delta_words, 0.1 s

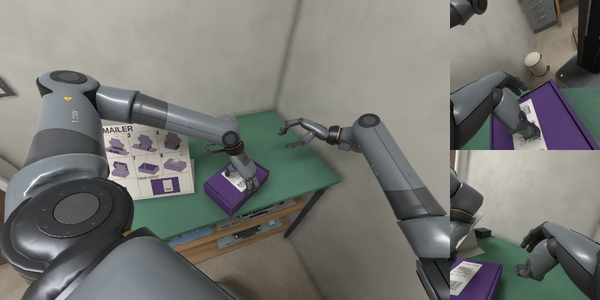R 228 407 467, -68 72 12, -42 -52 75, 37, tips 17 20 123, 26 73 125, 6 74 124, -15 73 121. L 49 511 344, -13 98 11, -78 -18 61, 81, tips 16 3 123, 28 -95 125, 6 -95 124, -13 -41 67. Base. Head 32 45. Camera 618, 0 71 71, 100 0 0

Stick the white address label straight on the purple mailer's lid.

R right 0 close 1t500500500i500500500m500500500r500500500 L down 18 near 4 tipaway 2 tipleft 3t500500500i500500500m500500500r500500500 B500500500
